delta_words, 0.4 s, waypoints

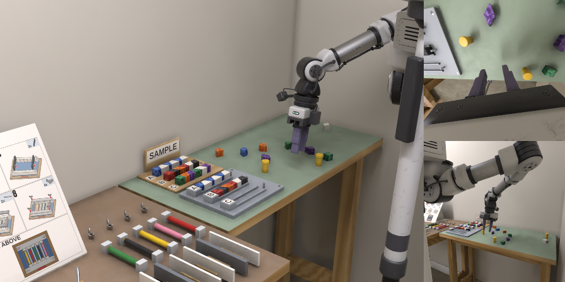R 253 631 1579, -11 98 -14, 53 18 83, 35. Base. Camera 701, 0 36 93, 100 -1 0

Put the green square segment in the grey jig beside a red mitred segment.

R right 60 away 50 tipaway 8 ccw 38 B500501500
